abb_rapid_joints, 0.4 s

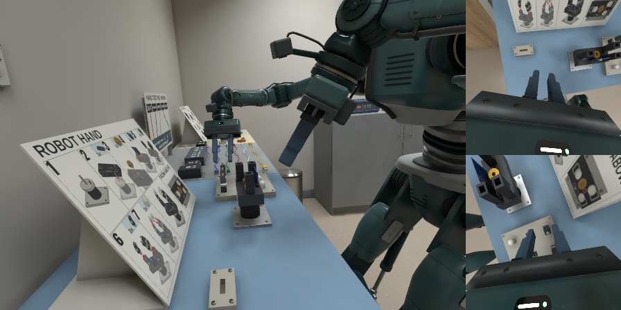R joints 72 41 -74 86 -85 70 -41, 536 -124 121, 8 49 -87, 99 -16 0, 35. L joints 78 75 -71 132 -106 73 39, 425 247 206, 47 -17 -86, -34 -94 0, 18. Torso joints 386. Base. Camera 520 631 301, -2 -97 -22, -100 4 -8
T_ROB_R: MoveAbsJ [71.9,40.6,-73.7,85.7,-84.6,69.9,-41.1], vmax, fine, tool0;
T_ROB_R: g_MoveTo 34.8;
T_ROB_L: MoveAbsJ [78.0,74.7,-71.5,132.5,-106.1,73.2,39.2], vmax, fine, tool0;
T_ROB_L: g_MoveTo 18.0;
Set_torso [386.0];
Set_base [0.0,0.0,0.0];

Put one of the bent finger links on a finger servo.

T_ROB_R: MoveAbsJ [71.1,38.3,-73.3,78.7,-81.1,73.5,-54.5], vmax, fine, tool0;
